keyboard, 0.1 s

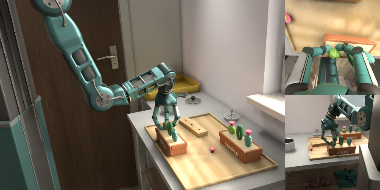R 54 527 1054, -5 99 -12, -9 -12 -99, 22, tips 0 -15 150, 16 9 150, -21 12 152. Base. Camera 595, -3 34 94, 100 9 0

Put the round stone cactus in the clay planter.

> r2 w1 z12 thumb 0 -7 1 index 5 3 1 middle -4 2 0
